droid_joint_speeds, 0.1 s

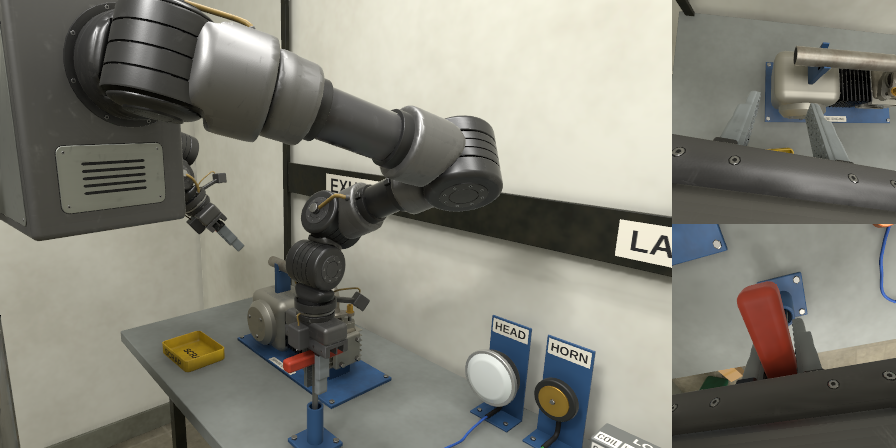R joints 74 27 -120 120 -64 -31 6, 337 -203 120, 0 0 -100, -11 -99 0, 20. L joints 53 44 -68 136 -83 -59 -32, 465 211 262, 61 -19 -77, -29 -96 0, 50. Torso joints 926. Camera -176 -733 561, 71 67 -22, 69 -72 1

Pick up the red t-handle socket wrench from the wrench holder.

[0.48, -0.02, 0.03, 0.52, -0.26, 0.28, 0.55, 1.00, 0.03, 0.00, -0.01, 0.01, -0.03, 0.02, 0.05, 0.55, -0.006]
